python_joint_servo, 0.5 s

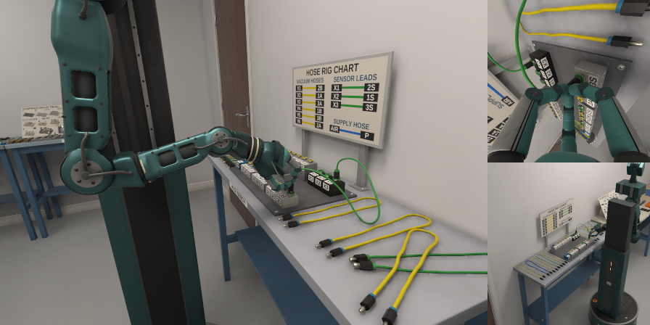R joints -92 -18 119 -22 -30 -121, 46 387 967, -29 63 -72, -58 -71 -40, 2, tips 0 -9 152, 8 4 149, -8 5 151. Torso joints 790. Base. Camera 630 72 1230, -91 29 -30, 32 95 -6
arm.servo_j([-1.611, -0.314, 2.077, -0.378, -0.531, -2.109])
arm.gripper.move(0.002)
arm.move_thumb(0.000, -0.009, 0.152)
arm.move_index(0.008, 0.004, 0.149)
arm.move_middle(-0.008, 0.005, 0.151)
torso.move(0.790)
base.move(0.000, 0.000, 0.000)

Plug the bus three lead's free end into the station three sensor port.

arm.servo_j([-1.631, -0.233, 2.132, -0.282, -0.790, -2.315])
arm.gripper.move(0.008)
arm.move_thumb(0.000, -0.013, 0.152)
arm.move_index(0.012, 0.007, 0.152)
arm.move_middle(-0.011, 0.007, 0.152)
